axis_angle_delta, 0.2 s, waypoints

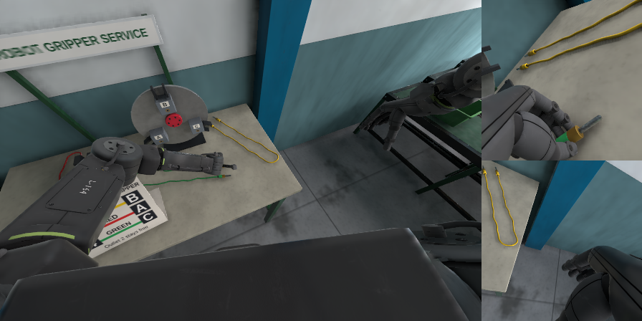R 360 -390 381, -28 15 -95, 94 -15 -30, 81, tips 13 -10 103, 18 89 104, 3 90 105, -11 90 102, -24 88 86. L 537 43 13, 1 0 -100, -100 1 -1, 9, tips 12 -28 105, 21 -49 106, 5 -51 105, -8 -33 51, -18 -33 46. Base. Camera 122 -10 702, 53 -6 -85, -12 -99 0

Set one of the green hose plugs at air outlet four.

right position: 0.0 0.0 0.0; thumb: 0.0 0.0 0.0; index: 0.0 0.0 0.0; middle: 0.0 0.0 0.0; ring: 0.0 0.0 0.0; little: 0.0 0.0 0.0
left position: 0.0 0.0 0.1; gripper: 0.0; thumb: 0.3 -2.2 -0.9; index: -0.3 1.3 -0.5; middle: -0.1 0.9 -0.4; ring: 0.0 0.0 -0.2; little: 0.0 -0.1 -0.2
base: 0.0 0.0 0.0
